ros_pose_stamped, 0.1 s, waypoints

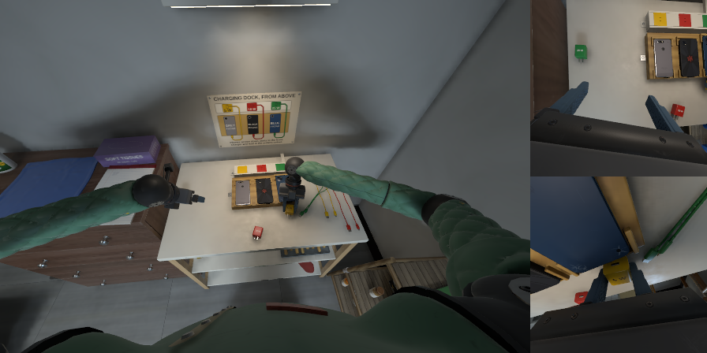R 574 -167 829, -45 11 -88, -25 -97 1, 38. L 567 240 1001, 46 -12 -88, -26 -96 0, 102. Base. Head -6 50. Camera 139 -6 1611, 63 -7 -77, -10 -99 0
right_pose: {position: {x: 0.5737, y: -0.1674, z: 0.8288}, orientation: {x: -0.963, y: 0.120, z: 0.239, w: 0.027}}
right_gripper: {position: 0.0376}
left_pose: {position: {x: 0.5670, y: 0.2398, z: 1.0010}, orientation: {x: 0.961, y: -0.128, z: 0.241, w: 0.032}}
left_gripper: {position: 0.1016}
base: {forward: 0.0000, left: 0.0000, turn_left: 0.000}
head: {pan: -0.105, tilt: 0.872}

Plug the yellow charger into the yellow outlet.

right_pose: {position: {x: 0.5715, y: -0.1646, z: 0.8538}, orientation: {x: -0.960, y: 0.164, z: 0.225, w: 0.033}}
right_gripper: {position: 0.0277}
left_pose: {position: {x: 0.5667, y: 0.2392, z: 1.0012}, orientation: {x: 0.961, y: -0.126, z: 0.242, w: 0.036}}
base: {forward: 0.0004, left: 0.0003, turn_left: 0.000}
head: {pan: -0.100, tilt: 0.858}
